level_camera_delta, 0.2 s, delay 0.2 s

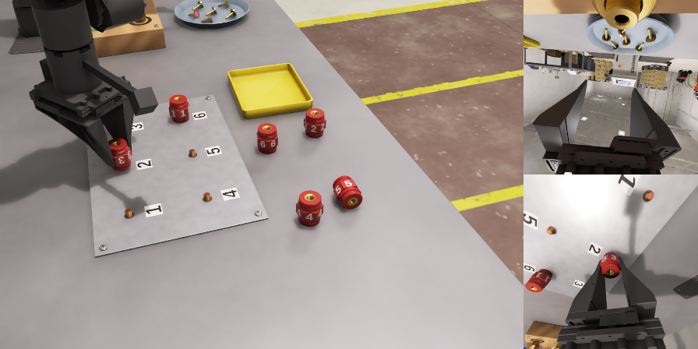R -195 406 555, -1 100 0, -55 0 -83, 27. L -162 328 1043, 89 46 4, -2 -7 100, 75. Camera 435, -1 63 78, 100 2 0

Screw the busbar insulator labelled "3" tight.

R500500500500573499497 L500500500500500500500
